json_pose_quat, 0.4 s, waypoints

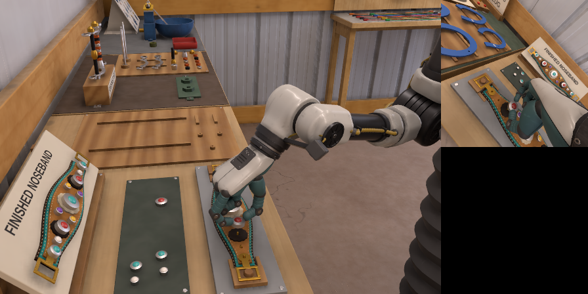R 424 -288 42, 3 0 -100, 99 -9 3, 11, tips 18 29 107, 19 64 108, 6 46 63, -10 42 56, -22 42 51. Base. Camera 749 207 498, -45 -77 -46, -86 51 0
{"arm": {"position": [0.424, -0.288, 0.042], "rotation": [0.012, 0.740, 0.673, 0.012], "gripper": 0.011, "thumb": [0.018, 0.029, 0.107], "index": [0.019, 0.064, 0.108], "middle": [0.006, 0.046, 0.063], "ring": [-0.010, 0.042, 0.056], "little": [-0.022, 0.042, 0.051]}, "base": [0.000, 0.000, 0.000]}

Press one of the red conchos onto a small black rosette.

{"arm": {"position": [0.424, -0.287, 0.039], "gripper": 0.000, "thumb": [0.018, 0.037, 0.104], "index": [0.019, 0.056, 0.105], "middle": [0.006, 0.045, 0.063], "ring": [-0.011, 0.043, 0.056]}, "base": [0.000, 0.000, -0.001]}
